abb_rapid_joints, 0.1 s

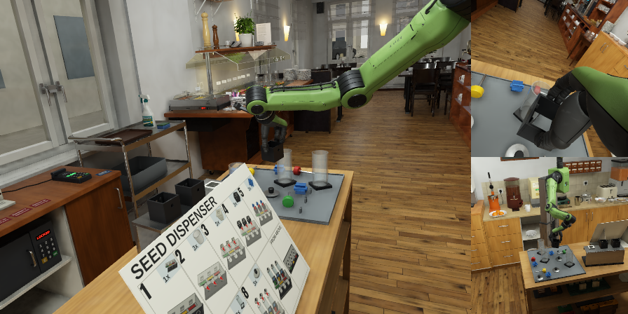R joints 24 43 62 -114 127, 379 -604 188, 0 -17 -99, -88 -47 8, 51, tips 15 13 124, 24 79 125, 7 79 125, -10 43 56. Torso joints 934. Base. Camera 833 434 519, -28 -91 -30, -95 31 -8
MoveAbsJ [24.4,42.6,61.5,-113.7,126.7], vmax, fine, tool0;
g_MoveTo 51.0;
Set_thumb [15.1,13.4,124.4];
Set_index [23.7,79.3,125.4];
Set_middle [6.6,79.4,125.0];
Set_ring [-9.9,42.8,55.6];
Set_torso [933.6];
Set_base [0.0,0.0,0.0];

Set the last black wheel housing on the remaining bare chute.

MoveAbsJ [33.9,43.9,49.4,-111.9,125.3], vmax, fine, tool0;
g_MoveTo 36.0;
Set_thumb [16.8,36.4,120.4];
Set_index [22.6,67.8,123.3];
Set_middle [6.3,67.8,122.2];
